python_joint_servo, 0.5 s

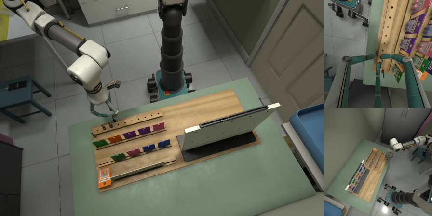R joints 52 72 -70 122 70 -81 61, 457 -357 113, 3 1 -100, 98 -20 3, 24, tips 0 -18 199, 16 9 199, -16 9 200. Torso joints 455. Base. Camera 851 -149 889, -44 3 -90, 13 99 -4
arm.servo_j([0.907, 1.253, -1.213, 2.137, 1.225, -1.419, 1.071])
arm.gripper.move(0.024)
arm.move_thumb(0.000, -0.018, 0.199)
arm.move_index(0.016, 0.009, 0.199)
arm.move_middle(-0.016, 0.009, 0.200)
torso.move(0.455)
base.move(0.000, 0.000, 0.000)

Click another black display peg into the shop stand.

arm.servo_j([0.885, 1.223, -1.229, 2.084, 1.216, -1.414, 1.050])
arm.move_middle(-0.015, 0.009, 0.199)
